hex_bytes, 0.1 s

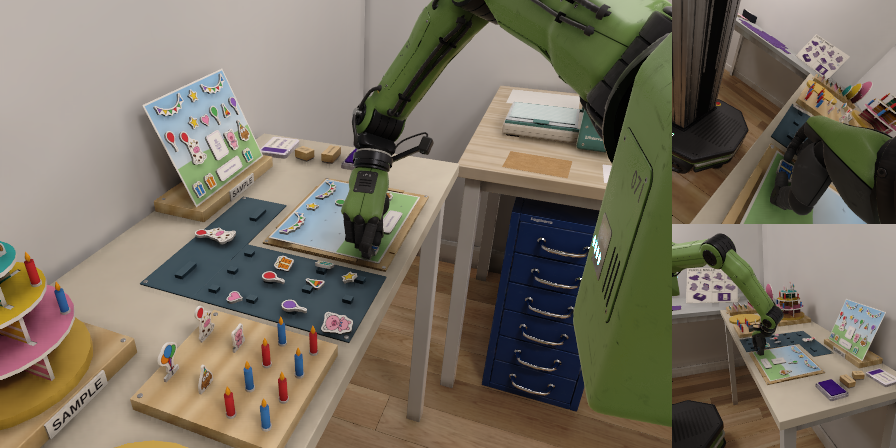R 56 517 782, 3 100 -6, -32 -5 -95, 9, tips 18 29 107, 18 63 108, 6 44 65, -10 42 57. Base. Camera 522, 0 51 86, 100 1 0

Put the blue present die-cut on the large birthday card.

8017FE8098107FA7FEFFF800800800800800800800800800800800800800800800
